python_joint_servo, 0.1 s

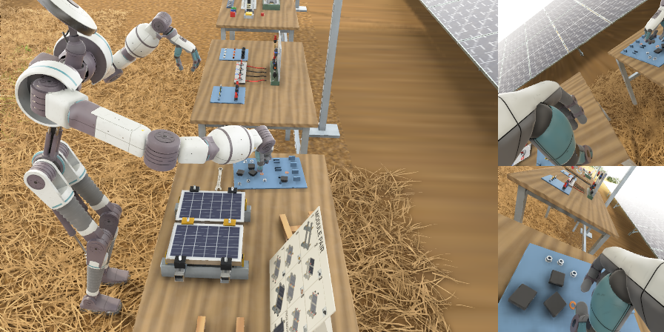R joints 96 25 -92 65 109 -50 -46, 846 -8 45, 0 0 -100, 26 97 0, 10, tips 24 37 133, 26 79 135, 8 54 93. L joints 3 56 49 133 69 -96 14, 444 524 291, 0 1 -100, -100 0 0, 40, tips 21 -28 153, 33 -89 155, 9 -88 155. Torso joints 504. Base. Camera 807 -1739 1232, -1 83 -56, 100 3 2
right.servo_j([1.683, 0.435, -1.598, 1.131, 1.896, -0.865, -0.809])
right.gripper.move(0.010)
right.move_thumb(0.024, 0.037, 0.133)
right.move_index(0.026, 0.079, 0.135)
right.move_middle(0.008, 0.054, 0.093)
left.servo_j([0.060, 0.976, 0.852, 2.316, 1.205, -1.682, 0.250])
left.gripper.move(0.040)
left.move_thumb(0.021, -0.028, 0.153)
left.move_index(0.033, -0.089, 0.155)
left.move_middle(0.009, -0.088, 0.155)
torso.move(0.504)
base.move(0.000, 0.000, 0.000)

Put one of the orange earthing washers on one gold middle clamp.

right.servo_j([1.660, 0.425, -1.593, 1.111, 1.890, -0.857, -0.825])
right.move_thumb(0.024, 0.037, 0.134)
right.move_index(0.026, 0.080, 0.135)
right.move_middle(0.008, 0.054, 0.092)
